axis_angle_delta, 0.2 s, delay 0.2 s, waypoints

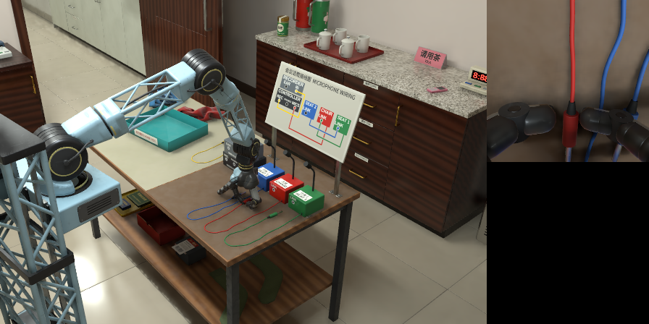R 784 -61 4, 1 3 -100, 6 100 3, 21, tips 0 -23 157, 30 122 159, 0 21 160, -30 122 159. Base. Camera -569 -1304 1280, 63 59 -51, 68 -73 0

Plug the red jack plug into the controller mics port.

position: -0.1 0.6 -0.2; rotation: 0.19 -0.17 0.97 0.6; gripper: 2.1; thumb: 0.0 0.0 0.1; index: 0.0 0.3 -0.3; middle: 0.0 0.0 0.0; ring: 0.0 0.3 -0.3
